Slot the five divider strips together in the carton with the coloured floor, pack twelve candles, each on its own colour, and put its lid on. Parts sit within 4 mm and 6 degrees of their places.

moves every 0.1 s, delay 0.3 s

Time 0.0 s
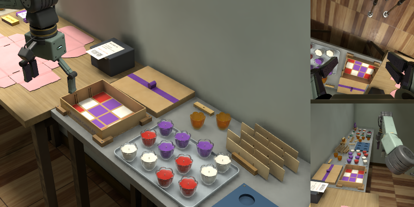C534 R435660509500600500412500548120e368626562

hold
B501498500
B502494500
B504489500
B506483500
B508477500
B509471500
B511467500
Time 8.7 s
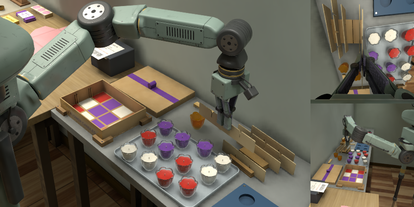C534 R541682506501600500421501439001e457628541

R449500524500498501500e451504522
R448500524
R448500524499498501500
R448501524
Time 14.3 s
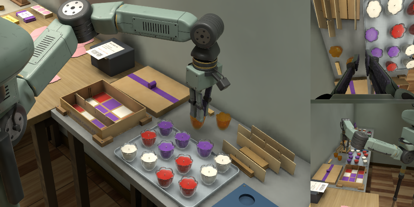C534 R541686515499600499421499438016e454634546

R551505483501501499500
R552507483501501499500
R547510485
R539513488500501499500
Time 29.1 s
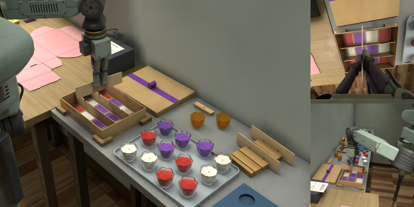C534 R454685557500600500564500423001e366632546

hold
hold
hold
R500507500
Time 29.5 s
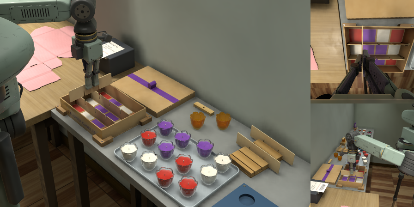C534 R452689558501600500567500426001e363634545

R501514500
R501518499
R501518499
R500518500
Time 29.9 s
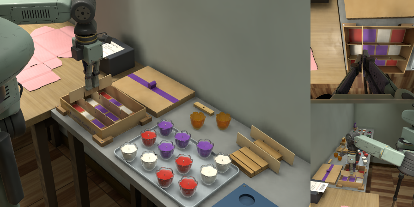C534 R452692558500600500567500426001e363635545

R500518500
R500518500
R500516500
R500511500500501500500
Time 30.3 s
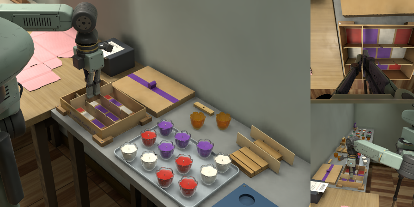C534 R452699558500600500567500426001e363638546

hold
hold
R500502500500500500510
hold
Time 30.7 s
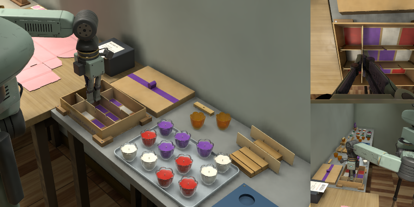C534 R452702558500600500567500425001e363639547

hold
hold
R500498500
R500488500
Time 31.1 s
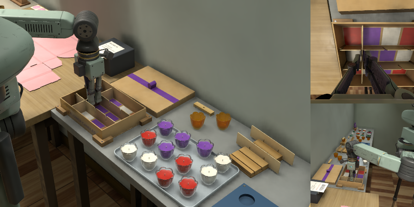C534 R452703558500600500567500425016e363639547

R502476499500501500500
R513468494500507500500
R526468487500513500500
R540476480500518500500
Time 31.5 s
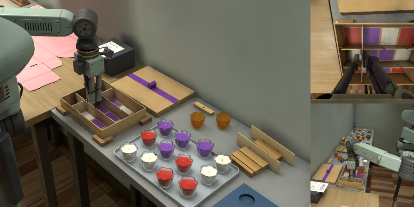C534 R453697558500600500566500425016e363637546

R547485476500519500500
R550492475500520500500
R550495475500520500500
R550497474500520500500
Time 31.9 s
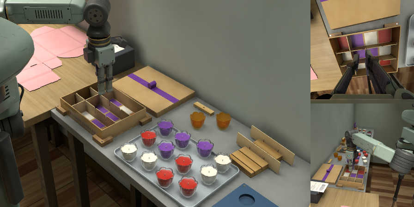C534 R467688551500600500548500412016e377632552

R550498474500519500500
R550498474500519499500e555503506
R551499474500520499500e556505503
R552500474500520499500
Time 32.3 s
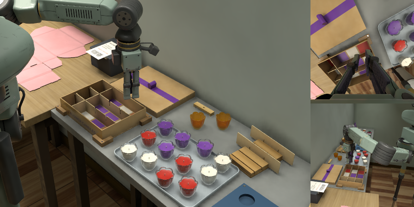C534 R488686541499600500521500402016e400631557

R551501474500520499500
R550500474500520499500
R551500474500520499500
R550501475500519499500
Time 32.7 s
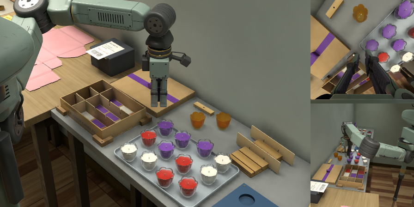C534 R509686530500600500493500400016e423632557

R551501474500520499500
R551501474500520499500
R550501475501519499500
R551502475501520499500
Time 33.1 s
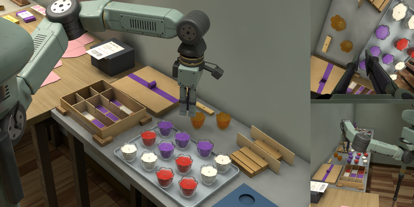C534 R533686518499600500461499408016e446634550

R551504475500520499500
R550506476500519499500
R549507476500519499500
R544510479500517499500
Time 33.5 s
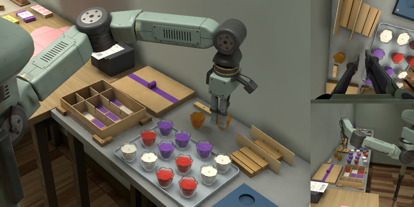C534 R554687507499600500437499422016e467637537

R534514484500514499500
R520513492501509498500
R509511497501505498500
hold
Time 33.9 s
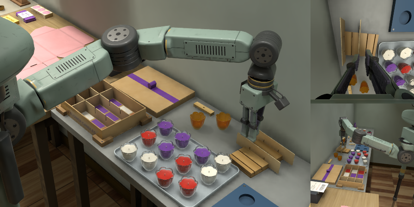C534 R570691499499600499422499437016e483642521

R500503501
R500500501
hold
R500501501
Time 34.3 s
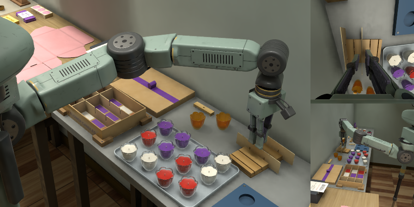C534 R572694499500600500419500441016e484643519

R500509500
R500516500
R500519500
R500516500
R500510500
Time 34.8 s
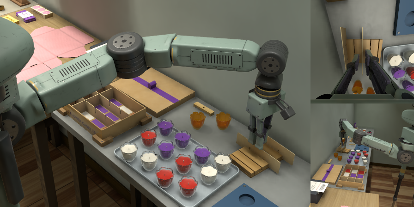C534 R572696499501600500419501441016e484645520

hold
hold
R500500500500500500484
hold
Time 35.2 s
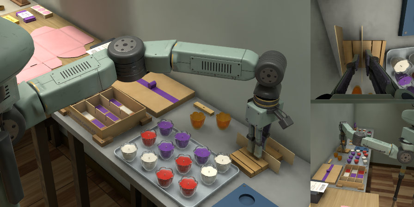C534 R572701499501600500420501441016e484647521

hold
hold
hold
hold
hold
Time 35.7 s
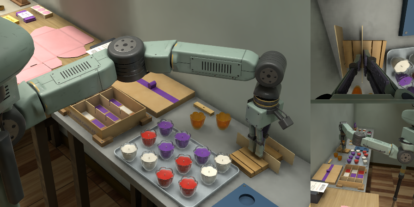C534 R572701499501600500420501441002e484647521

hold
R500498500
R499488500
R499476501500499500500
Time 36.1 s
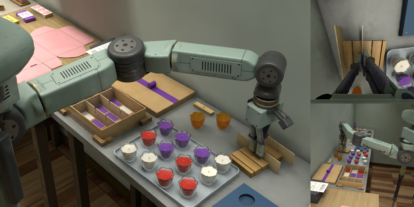C534 R572701499501600500420501441001e484647521

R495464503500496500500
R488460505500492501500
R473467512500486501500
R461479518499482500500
